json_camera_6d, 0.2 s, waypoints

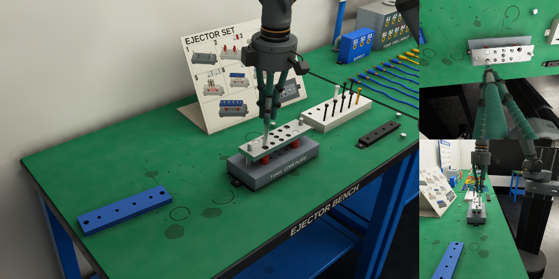R 141 -59 1040, 0 82 57, 20 -55 81, 15. Base. Camera 722, 0 -83 -56
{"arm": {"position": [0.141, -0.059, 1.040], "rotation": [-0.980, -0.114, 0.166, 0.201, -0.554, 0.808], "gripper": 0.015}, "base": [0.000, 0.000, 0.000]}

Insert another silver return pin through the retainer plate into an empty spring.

{"arm": {"position": [0.143, -0.057, 1.041], "rotation": [-0.978, -0.115, 0.176, 0.210, -0.551, 0.808], "gripper": 0.008}, "base": [0.000, 0.000, 0.000]}
